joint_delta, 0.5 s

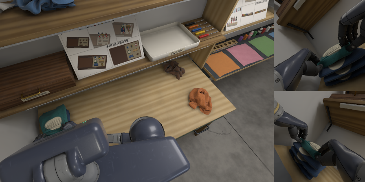R joints -8 18 -59 67 -87 -23 110, 464 209 80, 53 49 -69, 57 40 72, 0, tips 21 47 123, 21 63 127, 3 55 126, -13 49 122, -27 51 109. L joints 23 -16 11 92 103 -32 -106, 463 333 81, 72 4 -69, -69 -3 -73, 0, tips 18 -47 122, 16 -62 126, 3 -54 125, -12 -50 122, -28 -52 109. Torso joints 676. Base. Camera -54 -115 1063, 50 -22 -84, -42 -91 -1

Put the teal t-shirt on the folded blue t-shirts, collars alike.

R499494499503502498495500t499532481i499473489m501489494r500501500l500500500 L501496502500499500501500t502472484i503525490m502509495r500500500l500500500 B500500500
